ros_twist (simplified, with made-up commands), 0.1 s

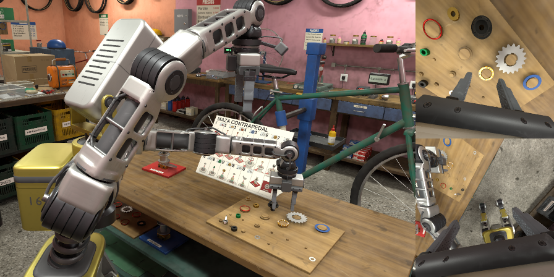R 403 25 497, 0 0 -100, 0 -100 0, 110. L 615 235 81, 0 0 -100, 97 -25 0, 53. Base. Camera 240 -788 661, 9 95 -31, 100 -9 3

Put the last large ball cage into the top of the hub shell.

right_twist: {linear: {x: 0.000, y: 0.000, z: 0.000}, angular: {x: 0.00, y: 0.00, z: 0.00}}
right_gripper: {position: 0.110}
left_twist: {linear: {x: 0.000, y: 0.000, z: 0.000}, angular: {x: 0.00, y: 0.00, z: 0.00}}
left_gripper: {position: 0.053}
cmd_vel: {linear: {x: 0.000, y: 0.000}, angular: {z: -0.05}}
